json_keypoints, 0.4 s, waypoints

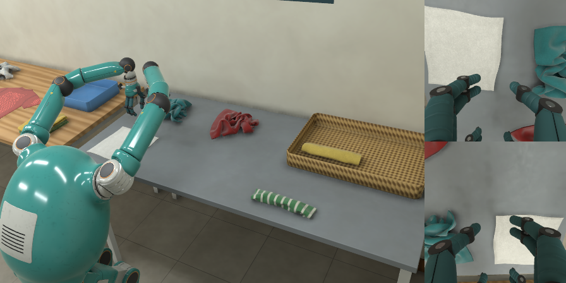R 612 -39 147, 0 1 -100, -100 1 0, 50, tips 0 -34 145, 12 33 146, -12 33 146. L 612 93 148, 1 0 -100, 100 -1 1, 50, tips 0 34 145, 12 -33 147, -12 -33 147. Base. Camera -718 -1205 1153, 69 46 -56, 50 -86 -10
{"right": {"points": [611.5, -40.3, 267.4, 646.7, -39.0, 147.5, 576.9, -38.6, 147.3], "thumb": [0.0, -34.1, 145.4], "index": [11.5, 32.5, 146.3], "middle": [-11.5, 32.9, 146.4]}, "left": {"points": [611.0, 92.8, 267.8, 646.6, 92.6, 148.0, 576.9, 93.0, 147.6], "thumb": [0.0, 34.0, 145.2], "index": [11.5, -33.0, 146.7], "middle": [-11.5, -32.8, 146.7]}, "base": [0.0, 0.0, 0.000]}

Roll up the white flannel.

{"right": {"points": [611.5, -40.3, 267.4, 646.3, -39.0, 147.5, 577.2, -38.6, 147.3], "thumb": [0.0, -33.9, 145.6], "index": [11.5, 32.7, 146.2], "middle": [-11.5, 33.0, 146.3]}, "left": {"points": [611.0, 93.3, 267.6, 646.5, 93.0, 147.8, 576.9, 93.5, 147.4], "thumb": [0.0, 34.5, 145.3], "index": [11.5, -32.9, 146.7], "middle": [-11.5, -32.7, 146.8]}, "base": [-7.7, 42.8, -0.001]}
